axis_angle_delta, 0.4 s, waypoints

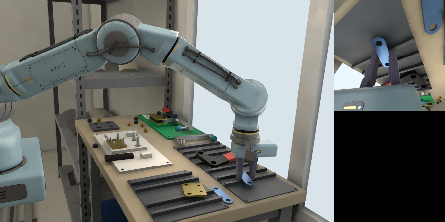R 635 -334 17, 1 0 -100, -95 32 -1, 21. Base. Camera 160 -897 352, 41 88 -24, 91 -42 3

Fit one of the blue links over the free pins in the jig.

position: 0.0 0.1 0.9; gripper: 0.0
base: 0.0 0.0 0.0
